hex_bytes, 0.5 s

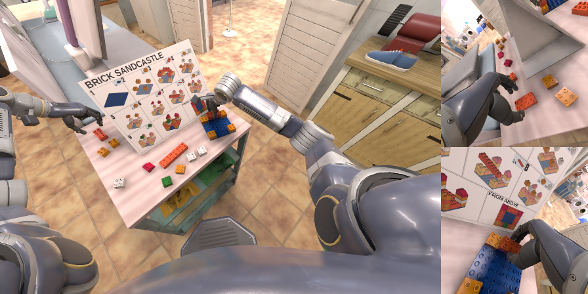R -35 497 501, -1 100 0, -37 0 93, 25, tips 14 27 124, 22 67 125, 6 67 125, -10 43 56, -22 42 51. L -535 477 401, 0 100 0, -64 0 -77, 48, tips 15 -15 124, 24 -78 125, 6 -78 125, -10 -40 66, -21 -39 60. Base. Camera 1389, 0 84 54, 100 0 0

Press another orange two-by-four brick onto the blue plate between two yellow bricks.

7EA7FF8248028077DBE4D7EC8017FF8008008008008008008008008008008008008008008008008008007F5800800800800800800800800800800800800800800800800800800
